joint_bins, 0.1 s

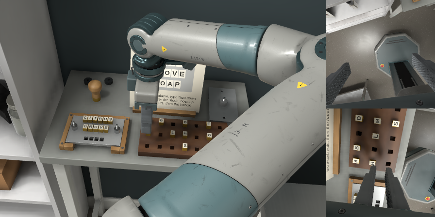R joints 110 43 -115 115 -81 74 -31, 549 -223 981, 1 1 -100, -99 -14 -1, 19. L joints -31 140 75 132 139 -81 82, 331 161 1233, 0 0 -100, 0 -100 0, 128. Torso joints 711. Camera 6 -332 1611, 69 9 -72, 19 -98 6

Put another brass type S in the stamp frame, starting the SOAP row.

129 137 126 127 127 129 119 38 128 128 128 128 128 128 128 255 128
